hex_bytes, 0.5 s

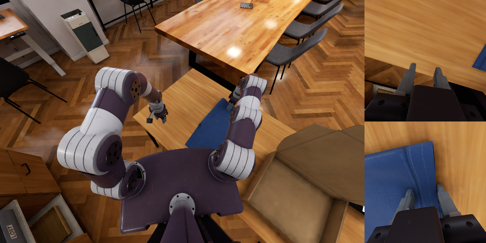R 367 825 547, -7 99 -8, 65 10 75, 50. L -133 710 378, 0 100 -1, 84 -1 -54, 41. Base. Camera 841, 0 89 45, 100 0 0

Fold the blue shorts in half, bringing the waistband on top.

8047958008937EF805B717FB7FF7FF80080080091B800800800
